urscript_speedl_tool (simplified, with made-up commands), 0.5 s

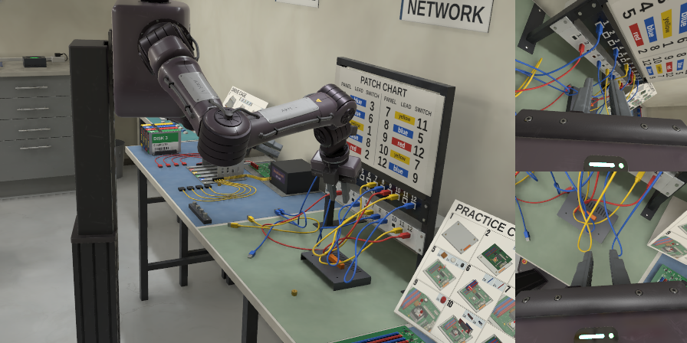R 225 521 1409, 21 91 37, 87 0 -49, 23. L 82 525 1802, 92 36 -17, 23 -83 -52, 23. Base. Camera 805, 1 31 95, 100 -4 0

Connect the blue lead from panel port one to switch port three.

right: speedl(in_tool([0.000, 0.000, 0.000, 0.00, 0.00, 0.00]), a=5)
right: rq_move(202)
left: speedl(in_tool([-0.066, -0.018, -0.007, 0.00, -0.40, 0.50]), a=5)
left: rq_move(202)
set_base([0.000, 0.000, 0.000])
